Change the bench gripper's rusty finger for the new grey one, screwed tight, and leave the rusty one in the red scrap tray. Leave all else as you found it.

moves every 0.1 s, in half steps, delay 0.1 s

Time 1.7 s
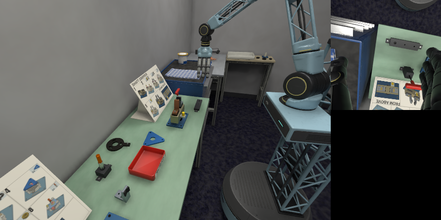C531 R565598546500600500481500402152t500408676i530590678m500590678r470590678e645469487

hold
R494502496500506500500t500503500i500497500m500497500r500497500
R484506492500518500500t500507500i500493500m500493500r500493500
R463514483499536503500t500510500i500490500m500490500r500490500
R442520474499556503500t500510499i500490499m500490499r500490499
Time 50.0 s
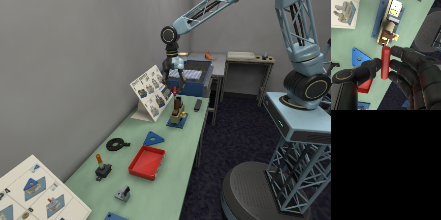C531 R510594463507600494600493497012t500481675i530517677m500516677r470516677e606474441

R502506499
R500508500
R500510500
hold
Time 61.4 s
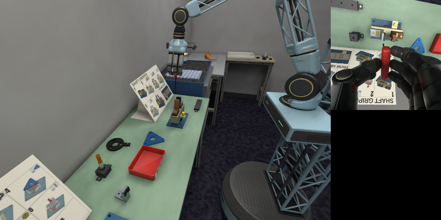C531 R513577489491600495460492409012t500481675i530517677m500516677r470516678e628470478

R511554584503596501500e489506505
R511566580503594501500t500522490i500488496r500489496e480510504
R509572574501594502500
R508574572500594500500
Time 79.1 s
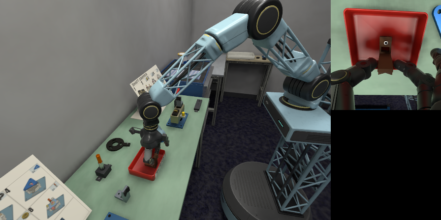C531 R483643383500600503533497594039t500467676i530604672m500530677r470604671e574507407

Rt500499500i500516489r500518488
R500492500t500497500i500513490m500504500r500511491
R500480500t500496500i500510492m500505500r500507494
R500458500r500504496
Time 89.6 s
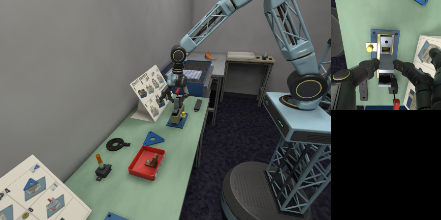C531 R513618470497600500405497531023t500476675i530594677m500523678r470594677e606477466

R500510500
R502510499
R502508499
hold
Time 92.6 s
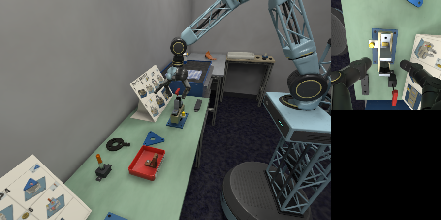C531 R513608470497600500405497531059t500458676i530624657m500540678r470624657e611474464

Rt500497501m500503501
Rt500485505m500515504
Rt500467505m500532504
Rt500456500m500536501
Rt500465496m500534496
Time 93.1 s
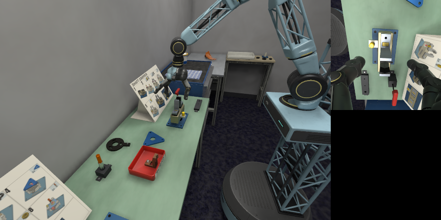C531 R513608470497600501405497531105t500436681i530624657m500564683r470624657e611474464

hold
Rt500491496
Rt500495498
Rt500497499
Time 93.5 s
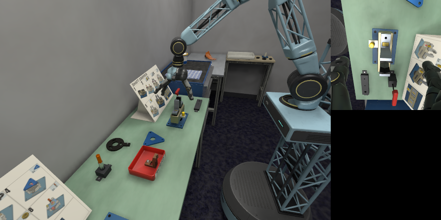C531 R513608470497600501405497531152t500410677i530624657m500590678r470624657e611474464

R498498496500502500500t500502500m500497500
R495496487500508500500t500507500m500493500
R486496471500518500500t500510500m500491500
R477498449500528500500t500510499m500490499
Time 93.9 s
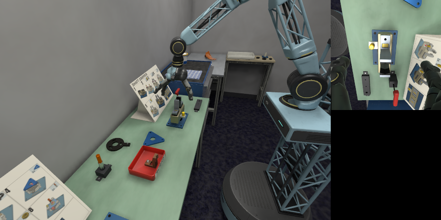C531 R512607469497600501406497535148t500413676i530624657m500584679r470624657e611474463

R467506429500538500500t500509499m500490499
R459518411500542500500t500508500m500490500
R456528402500546500500t500507500m500490500
R455530400500546500500t500506500m500490500
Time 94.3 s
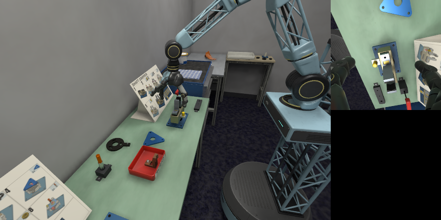C531 R504611451498600501422498563122t500425676i530624657m500570678r470624657e602477454

R456530402500546500500t500507500m500489500
R454530402498546501500t500507500m500489500
R454532402498546501500t500508500m500489500e450534451
R454532402498546501500t500508500m500489500
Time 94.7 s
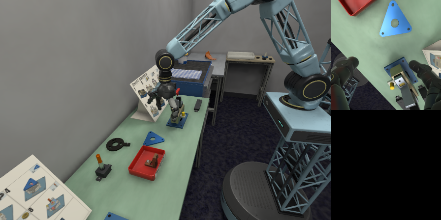C531 R494617430499600501448498585100t500433676i530624657m500556678r470624657e591484443

R456530402498548501500t500509500m500489498
R456530402498548501500t500509500m500489493
R456532402499546503500t500509500m500489488
R456532403499546503500t500509500m500490485
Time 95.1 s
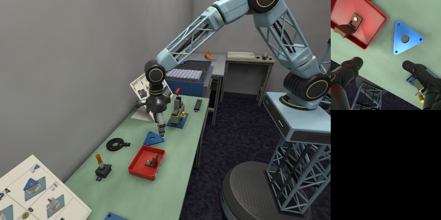C531 R485623410500600501480499598075t500442676i530624657m500541671r470624657e582493429

R456534403498546501500t500509499m500490489
R458538407498546501500t500509495m500490494
R463542420498544501500t500510490m500490498
R471540439499540503500t500511486m500490500
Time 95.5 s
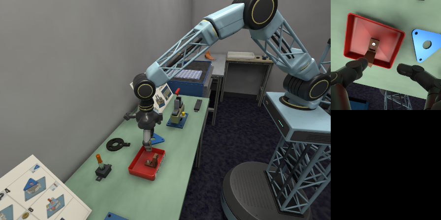C531 R477631391501600500513500599051t500454672i530624657m500528660r470624657e574504416

R482534460499532503500t500510486m500495500
R491524482501524502500t500510491m500496500
R498514494500514500500t500508496
Rt500507499m500498500
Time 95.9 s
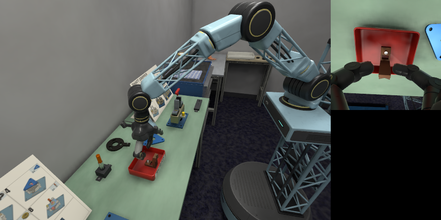C531 R474637385500600501532499595031t500467657i530624657m500522660r470624657e571510410

Rt500506500
Rt500506500
Rt500505500
Rt500504500
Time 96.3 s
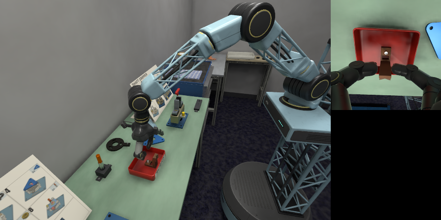C531 R474637385500600500532500595024t500474658i530624657m500521660r470624657e571510410

R500506500t500504500m500499500
R500516500t500501499i500499501m500496498r500499501
R500534500499500503500t500501500i500500501m500499500r500501500e490512506
R498550501m500499500
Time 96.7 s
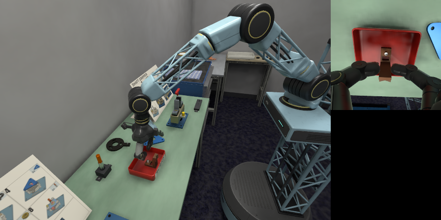C531 R474639385500600500532500595019t500477657i530624657m500519659r470624657e571511410

R499558503t500503499i500496503m500495498r500496503
R501558502t500501500i500499500m500501500r500499500
R500548500t500501500i500501499m500502501r500503497
R500534500r500505496
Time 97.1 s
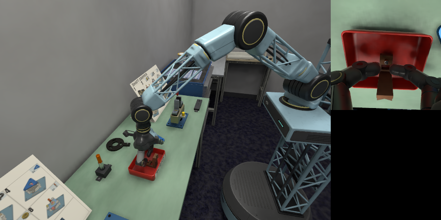C531 R474651385499600500532500595016t500478657i530622658m500517659r470619662e567516410

R500524500
R500516500r500504496
R501508502r500502498
hold
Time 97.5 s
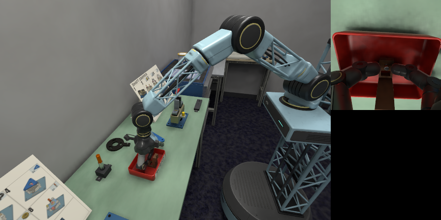C531 R474656385499600500532500595018t500478657i530625657m500519660r470624657e565519409

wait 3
R500498500
Rm500501501
R503498501t500502501m500499501
Rt500505500m500495500
Rt500505500
Rt500504500m500495500
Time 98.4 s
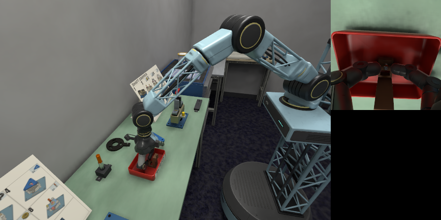C531 R474656386499600500532500595015t500480658i530624657m500518660r470625657e565518410

Rt500503500m500495500
Rt500503500m500495500
Rt500499500m500499500
Rt500500499i500497503m500499499r500497503
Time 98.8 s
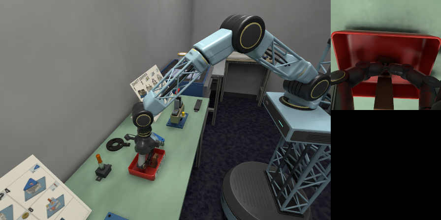C531 R474655386499600500532500595006t500484658i530624657m500513661r470625657e565518410

Ri500495505r500495504
R500498500t500502499i500494505m500497499
R500494500i500497502r500497503
R500488500r500496503
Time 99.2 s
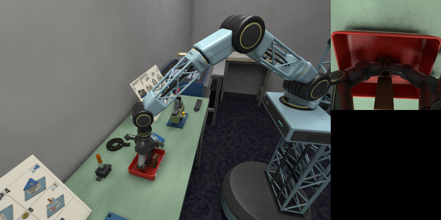C531 R474655386499600500532500595006t500483658i530618663m500512660r470620661e566518410

R500482500m500498499
R500478500i500505496
R500476500
R501478502
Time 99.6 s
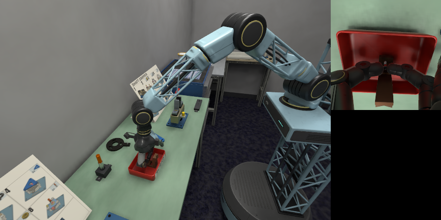C531 R474652385499600500532500595006t500483658i530615665m500512660r470616664e567516410

R501482502
hold
R500496500
hold
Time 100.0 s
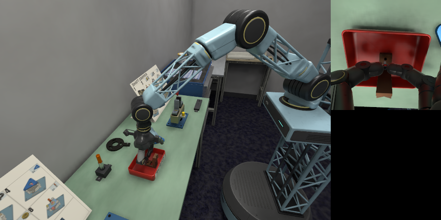C531 R474649386499600500532500595006t500483658i530617664m500512660r470616664e568515410

hold
R500486500500494500500
R501472502500488500500
R504454509500478500500
R511442521500468500500
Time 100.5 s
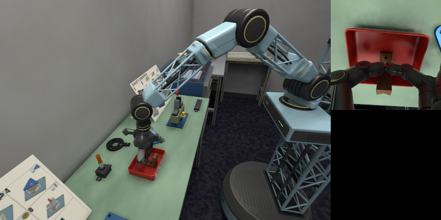C531 R474646386499600500528500596006t500483658i530617664m500512660r470616664e568513411

R519440542500458500500
R529444560500454500500
R536460578501454497500
R541472589501454497500e528454573
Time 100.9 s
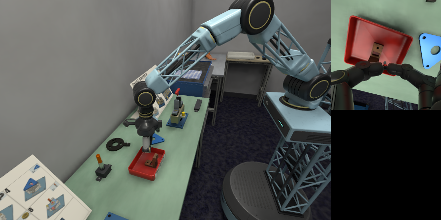C531 R478633395498600500496500600006t500483658i530617663m500512660r470616664e575501422

R544482597502452499500
R544486598500452500500
R546488596499454498500
R544490597501454497500
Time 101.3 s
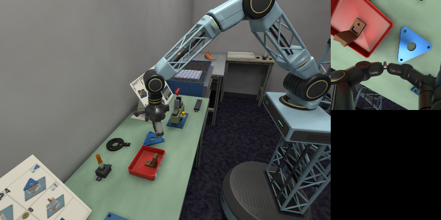C531 R487630415498600500462500593006t500483658i530617663m500512660r470616664e582492437

R544490598502454499500
R546488596502452499500
R546488598499452498500
R546490596499454498500
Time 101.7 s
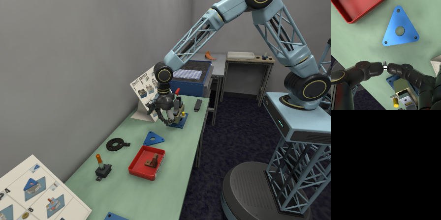C531 R496628432498600500437499577006t500483658i530617663m500512660r470616664e587488447

R544494597502454499500e536482567
R542496593502454499500e535486564
R538502582501458497500
R531506565501464497500
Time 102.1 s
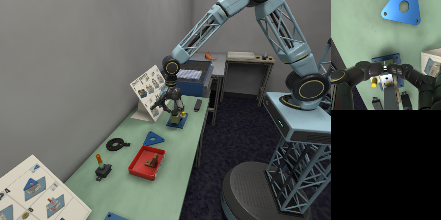C531 R506626454499600500412499548006t500483658i530617663m500512660r470616664e596483463

R518508540499474498500
R511508521500482500500
R504506509
R501502502
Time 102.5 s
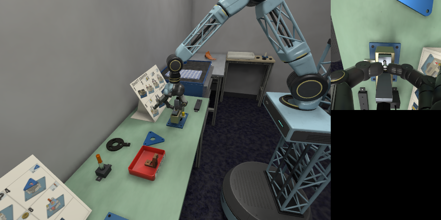C531 R509628462499600499405499531006t500483658i530617663m500512660r470616664e598483467

hold
hold
R500502500
R500504500
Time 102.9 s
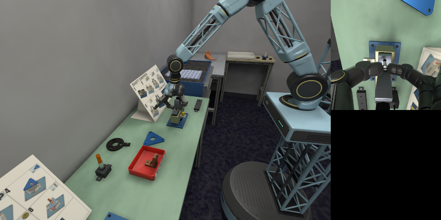C531 R509628462499600500405499532006t500483658i530617663m500512660r470616664e598483467

R500506500
R500506500
R500508500
R500508500
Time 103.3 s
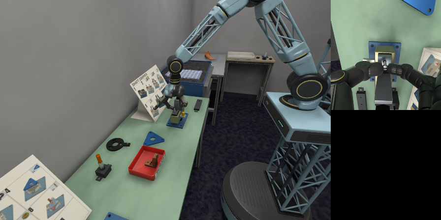C531 R509629462499600500405499532005t500483658i530617663m500512660r470616664e597484467

R500506500500498500500
hold
hold
hold
R500504500
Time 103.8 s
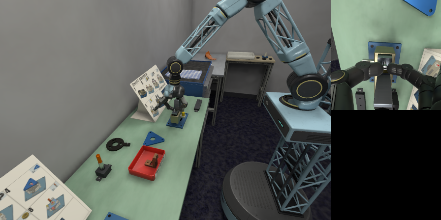C531 R509630462499600500405499531005t500483658i530617663m500512660r470616664e597484467

R500506500
R500510500
R500508500
hold
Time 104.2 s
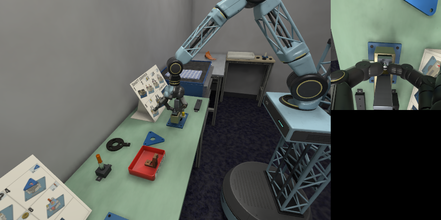C531 R509632462499600500405499531005t500483658i530617663m500512660r470616664e596485467

hold
Rt500501500i500502499
Rt500501500i500501500m500499500
Rt500499500m500501500
hold
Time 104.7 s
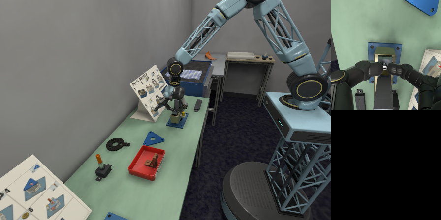C531 R509632462499600500405499531006t500483658i530619662m500512660r470616664e596485467

Rt500499500m500501500
Rt500499500i500501499m500502500
Rt500497500m500504500
Rt500493500i500504497m500507500r500503498
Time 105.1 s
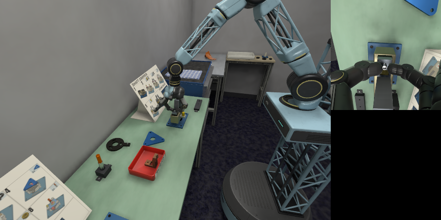C531 R509632462499600500405499531009t500481658i530615665m500514660r470616664e596485467

Ri500506495r500506496
Rt500498500r500506495
Ri500505496r500505496
Rt500502500i500505496
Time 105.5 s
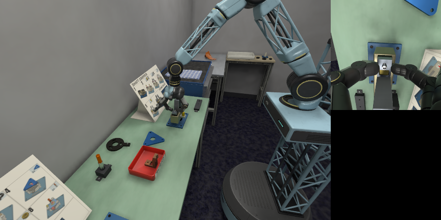C531 R509632462499600500405499531020t500476658i530618663m500520660r470622660e596485467

Rt500501500i500505496m500501500r500502498
R501492502t500496500i500504496m500505500
R501480502t500492500i500503497m500508500r500501499
R500454500t500489500i500504497m500510500r500504496
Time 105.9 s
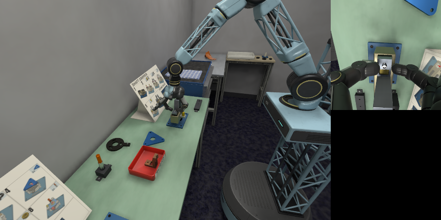C531 R509630463499600500405499531027t500474658i530621660m500524660r470622660e597484467

R501432497t500491500m500509500r500504496
R502416499t500494500i500502498
R502412499i500501499
R500428500r500503497
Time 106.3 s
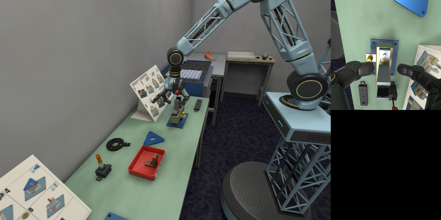C531 R509617462499600500405499531043t500466658i530625657m500532660r470622660e602479466

R500452500r500503497
R498478501
hold
Rr500503497
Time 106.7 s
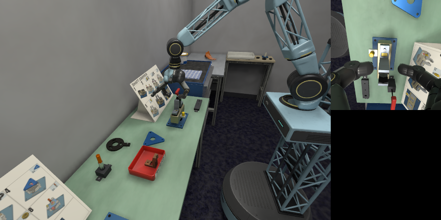C531 R509608462499600500405499531045t500465658i530625657m500533660r470621660e608476464

hold
Rr500505495
Rt500494507i500495504m500507506r500501499
Rt500476518i500485512m500524516r500490507
Rt500459519i500474517m500544518r500479513
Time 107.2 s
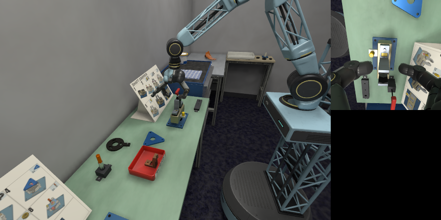C531 R509608462499600500405499531053t500461662i530622659m500538665r470619662e607476464

Rt500455511i500473516m500547510r500481512
Ri500480510m500530501r500484507
Rt500484498m500513498
Rt500492498
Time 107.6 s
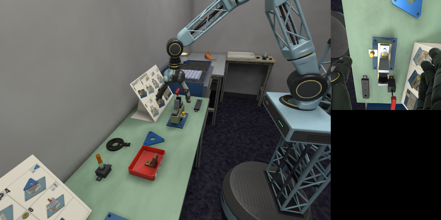C531 R509608462499600500405499531151t500413678i530593677m500588679r470591679e607476464

hold
R501500502t500499499i500498500m500499500r500499499
R503498514t500504499i500494500m500495500r500495500
R504496531t500508499i500492500m500492500r500492500
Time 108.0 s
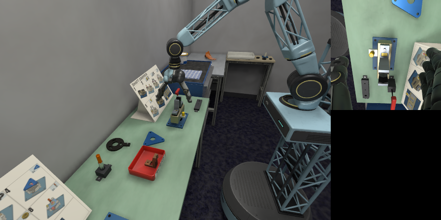C531 R509608463499600500405499531152t500411677i530588678m500588678r470587678e608476464

R507494555503500501500t500509499i500491500m500490500r500491500
R510494578t500510500i500490500m500490500r500490500e515498526
R512492599505502502500t500508500i500490500m500490500r500490500e516498534
R512492609t500507500i500490500m500490500r500490500e516500534
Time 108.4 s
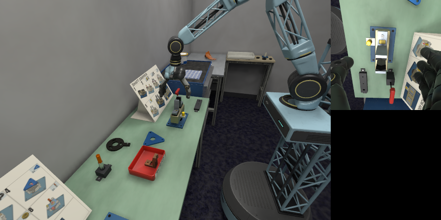C531 R511607478498600502405498531129t500422676i530575678m500574679r470574679e610476469

R513496611505500502500t500506500i500490500m500490500r500490500e514502533
R515502611505500502500t500506500i500489500m500489500r500490500
R515512611505500502500t500507500i500489500m500489500r500490500
R513522607505500502500t500508500i500489500m500489500r500490500
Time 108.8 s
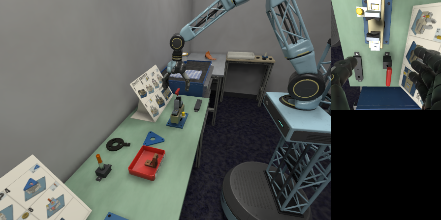C531 R514607501497600505405495531109t500429677i530561678m500561679r470562679e612477476

R511532595505500502500t500509500i500489500m500490500r500489500
R510534582505500502500t500509500i500489500m500489500r500489500
R507528560t500509500i500488500m500489500r500489500
R504520537t500510500i500488500m500489500r500489500
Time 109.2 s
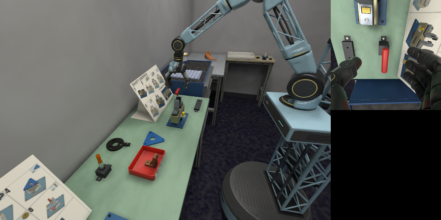C531 R516613519496600507405494531086t500439677i530548678m500548679r470549679e611481484

R502508516503500501500t500510500i500488500m500489500r500489500
Rt500510500i500489500m500489500r500489500
Rt500509499i500495499m500489499r500489499
Rt500510499i500495499m500494499r500494499
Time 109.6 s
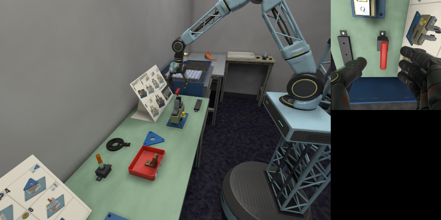C531 R516614521495600508405493531064t500449677i530536678m500536679r470537679e610481484

Rt500511500i500496500m500496500r500495500
Rt500512500
Rt500507500i500501500m500500501r500500501
Rt500505498i500496499m500496499r500496499
